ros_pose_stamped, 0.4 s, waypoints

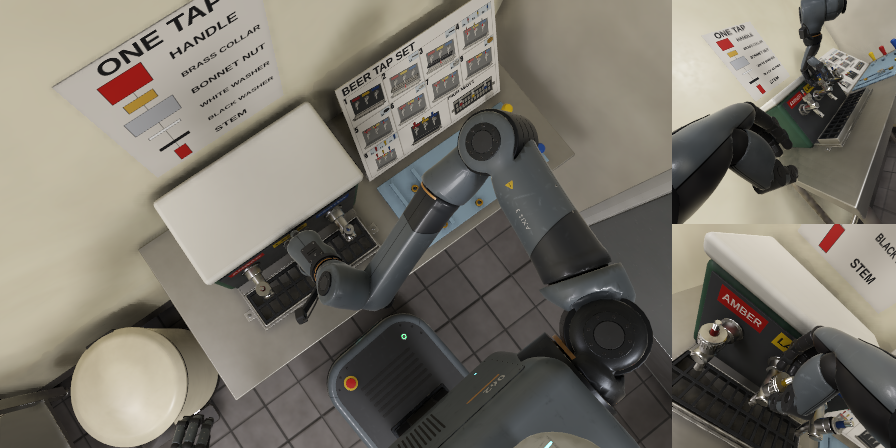R 469 -2 987, 1 -1 -100, 100 -6 1, 32, tips 17 22 124, 26 71 125, 6 70 124, -13 40 67. L 330 371 976, 37 -39 -84, -60 59 -54, 22, tips 17 -27 123, 25 -66 124, 6 -66 125, -14 -66 121. Base. Camera 316 44 2107, 15 -13 -98, -65 -76 0
right_pose: {position: {x: 0.4689, y: -0.0019, z: 0.9870}, orientation: {x: 0.728, y: 0.685, z: 0.000, w: 0.005}}
right_gripper: {position: 0.0323}
right_thumb: {thumb_x: 0.0167, thumb_y: 0.0218, thumb_z: 0.1239}
right_index: {index_x: 0.0257, index_y: 0.0708, index_z: 0.1246}
right_middle: {middle_x: 0.0056, middle_y: 0.0705, middle_z: 0.1242}
right_ring: {ring_x: -0.0131, ring_y: 0.0405, ring_z: 0.0666}
left_pose: {position: {x: 0.3298, y: 0.3711, z: 0.9762}, orientation: {x: -0.371, y: 0.886, z: -0.261, w: 0.100}}
left_gripper: {position: 0.0220}
left_thumb: {thumb_x: 0.0165, thumb_y: -0.0274, thumb_z: 0.1232}
left_index: {index_x: 0.0252, index_y: -0.0659, index_z: 0.1245}
left_middle: {middle_x: 0.0056, middle_y: -0.0658, middle_z: 0.1249}
left_ring: {ring_x: -0.0143, ring_y: -0.0662, ring_z: 0.1210}
base: {forward: 0.0000, left: 0.0000, turn_left: 0.000}

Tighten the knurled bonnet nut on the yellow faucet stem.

right_pose: {position: {x: 0.4683, y: -0.0010, z: 0.9869}, orientation: {x: 0.355, y: 0.935, z: 0.001, w: 0.002}}
right_gripper: {position: 0.0319}
right_thumb: {thumb_x: 0.0166, thumb_y: 0.0218, thumb_z: 0.1238}
right_index: {index_x: 0.0256, index_y: 0.0703, index_z: 0.1245}
right_middle: {middle_x: 0.0056, middle_y: 0.0711, middle_z: 0.1251}
right_ring: {ring_x: -0.0133, ring_y: 0.0406, ring_z: 0.0669}
left_pose: {position: {x: 0.3301, y: 0.3707, z: 0.9763}, orientation: {x: -0.371, y: 0.886, z: -0.260, w: 0.100}}
left_gripper: {position: 0.0222}
left_thumb: {thumb_x: 0.0168, thumb_y: -0.0268, thumb_z: 0.1229}
left_index: {index_x: 0.0248, index_y: -0.0660, index_z: 0.1244}
left_middle: {middle_x: 0.0056, middle_y: -0.0656, middle_z: 0.1247}
left_ring: {ring_x: -0.0140, ring_y: -0.0659, ring_z: 0.1210}
base: {forward: 0.0000, left: 0.0000, turn_left: -0.001}
